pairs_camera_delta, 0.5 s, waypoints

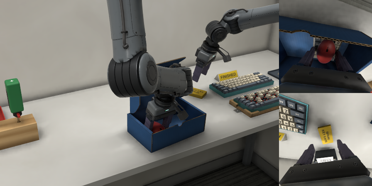R 259 -78 1490, -21 79 57, -55 38 -74, 75. L 62 124 1238, -15 76 63, -84 24 -49, 68. Base. Camera 1518, 1 -88 -47

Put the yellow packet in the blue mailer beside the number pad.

R: position x=+0 y=+0 z=+0 | L: position x=+8 y=-34 z=-33 grip=+1 | base forward=+0 left=+0 turn_left=+0.0
